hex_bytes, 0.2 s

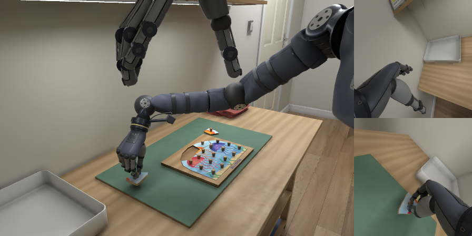R -134 485 731, 0 100 0, -39 0 -92, 1, tips 15 35 125, 16 58 126, 7 44 69, -10 40 61, -21 39 55. L 7 61 300, 0 100 0, 99 0 12, 96, tips 15 12 123, 21 -106 124, 4 -106 125, -13 -107 122, -28 -104 102. Base. Camera 543, 0 37 93, 100 1 0

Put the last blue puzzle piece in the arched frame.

84F72376D8037FFAD0FFF8008008008008008008018027DF80180C7EF7FD80E7E9800800800800800800000800800800800800800800800800800800800800800800800800800
